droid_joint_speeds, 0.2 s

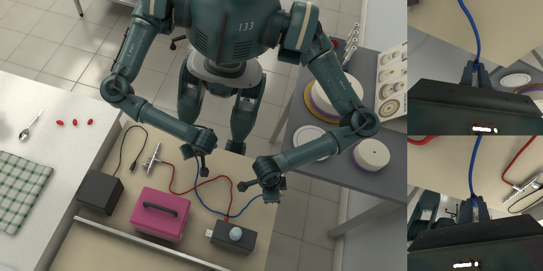R joints 71 10 -91 88 -96 100 41, 359 -17 72, -26 -22 -94, 63 -77 0, 13. L joints 68 47 -84 100 -115 101 -26, 440 282 83, -7 34 -94, -98 -19 0, 13. Torso joints 477. Base. Camera 827 100 1071, -47 -9 -88, -26 96 4

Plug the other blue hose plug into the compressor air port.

[0.27, 0.06, -0.31, 0.22, -0.11, -0.01, -1.15, 1.00, 0.13, 0.14, -0.16, 0.31, -0.29, -0.30, -1.18, 1.00, 0.001, 0.000, 0.000, 0.00]
